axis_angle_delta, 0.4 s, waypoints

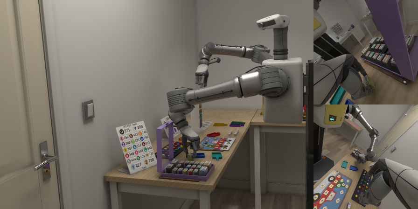R 524 -391 345, 0 1 -100, 7 100 1, 29, tips 13 19 134, 16 82 136, 7 47 80, -11 43 71. L 502 19 45, 0 1 -100, 90 -44 0, 17, tips 15 -27 134, 16 -73 135, 7 -47 75, -11 -43 66. Base. Camera -30 1755 609, 37 -91 -16, -93 -37 -6

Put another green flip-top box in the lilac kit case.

right position: 0.0 -0.1 -0.1; rotation: 0.47 -0.67 0.57 0.5; thumb: 0.0 0.1 0.0; index: 0.0 0.0 0.0; middle: 0.0 0.0 0.0; ring: 0.0 0.0 0.0
left position: -0.1 0.0 1.5; rotation: -0.98 0.13 -0.17 0.3; gripper: 0.3; thumb: 0.1 -1.1 -0.3; index: 0.2 1.1 -0.3; middle: 0.0 0.0 -0.5; ring: 0.0 -0.1 -0.5
base: 0.0 0.0 0.0
